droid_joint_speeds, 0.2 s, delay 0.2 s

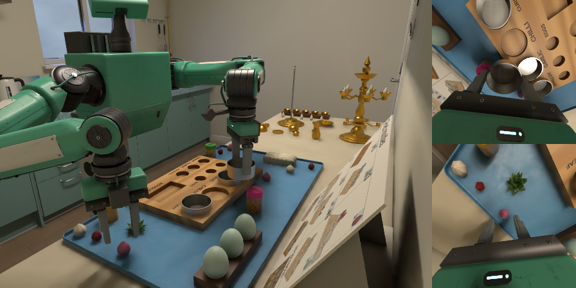R joints 39 70 -32 111 -102 103 -118, 498 -454 60, 0 0 -100, 50 86 0, 44. L joints 94 -3 -91 69 -87 90 -63, 606 -137 111, 0 0 -100, -71 71 0, 75. Torso joints 551. Camera 908 -772 401, -49 82 -32, 86 51 -1

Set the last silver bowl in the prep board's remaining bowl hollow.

[0.00, 0.00, 0.00, 0.00, 0.00, 0.00, 0.00, 0.60, -0.14, -0.10, -0.11, 0.14, -0.11, -0.14, 0.23, 0.35, 0.000]
